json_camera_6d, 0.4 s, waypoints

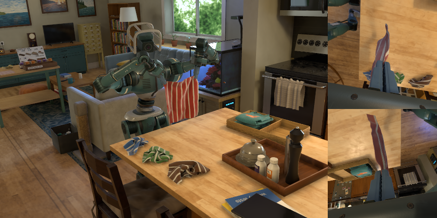R 0 -160 1925, 54 61 58, -58 -24 78, 2. L 198 -205 2048, -17 97 18, 57 24 -79, 3. Base. Camera 843, -5 -94 -33
{"right": {"position": [0.000, -0.160, 1.925], "rotation": [-0.613, 0.759, -0.220, -0.577, -0.240, 0.781], "gripper": 0.002}, "left": {"position": [0.198, -0.205, 2.048], "rotation": [0.805, 0.031, 0.592, 0.569, 0.241, -0.786], "gripper": 0.003}, "base": [0.000, 0.000, 0.000]}

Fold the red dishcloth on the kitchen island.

{"right": {"position": [0.001, -0.160, 1.925], "rotation": [-0.613, 0.758, -0.220, -0.577, -0.240, 0.781], "gripper": 0.003}, "left": {"position": [0.198, -0.205, 2.048], "rotation": [0.805, 0.031, 0.593, 0.569, 0.241, -0.786], "gripper": 0.003}, "base": [0.003, -0.008, 0.009]}
